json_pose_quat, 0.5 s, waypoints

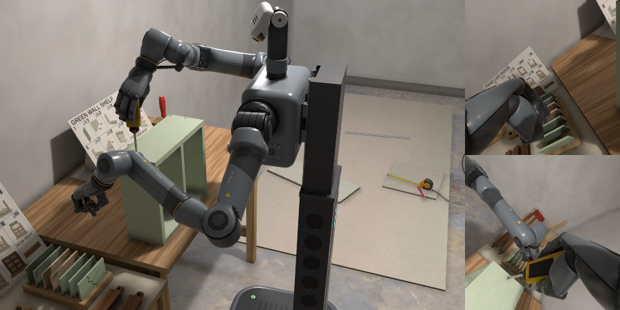R 427 226 471, 26 -1 -96, 9 100 1, 37, tips 7 19 122, 25 68 124, 6 77 124, -14 65 121. L 518 382 204, 0 2 -100, -100 0 0, 0, tips 23 -44 81, 23 -47 124, 6 -44 75, -13 -40 67. Base. Camera -254 1461 1092, 26 -84 -48, -96 -28 -1
{"right": {"position": [0.427, 0.226, 0.471], "rotation": [0.134, 0.047, 0.990, -0.001], "gripper": 0.037, "thumb": [0.007, 0.019, 0.122], "index": [0.025, 0.068, 0.124], "middle": [0.006, 0.077, 0.124], "ring": [-0.014, 0.065, 0.121]}, "left": {"position": [0.518, 0.382, 0.204], "rotation": [0.005, -0.708, 0.706, 0.006], "gripper": 0.000, "thumb": [0.023, -0.044, 0.081], "index": [0.023, -0.047, 0.124], "middle": [0.006, -0.044, 0.075], "ring": [-0.013, -0.040, 0.067]}, "base": [0.000, 0.000, 0.000]}

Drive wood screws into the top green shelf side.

{"right": {"position": [0.430, 0.226, 0.457], "rotation": [0.128, 0.052, 0.990, -0.006], "gripper": 0.022, "thumb": [0.024, 0.075, 0.095], "index": [0.023, 0.035, 0.109], "middle": [0.006, 0.057, 0.118], "ring": [-0.014, 0.064, 0.121]}, "left": {"position": [0.520, 0.383, 0.202], "rotation": [0.004, -0.708, 0.706, 0.007], "thumb": [0.023, -0.045, 0.081], "index": [0.024, -0.047, 0.124]}}
